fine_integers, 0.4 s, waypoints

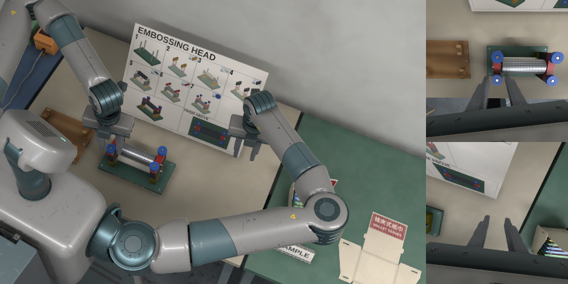R 548 -313 111, 0 1 -100, 31 -95 -1, 38. L 361 26 119, 0 0 -100, 27 -96 0, 38. Base. Camera -295 -490 1617, 48 16 -86, 47 -87 10
54793,-31296,11147,-30982,-4856,-14,3788,36105,2627,11932,-31123,-4270,14,3847,0,0,0

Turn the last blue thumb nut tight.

54802,-31303,11131,-30982,-4858,-15,3788,36037,2605,11989,-24865,-19280,-28,3847,-7,4,1
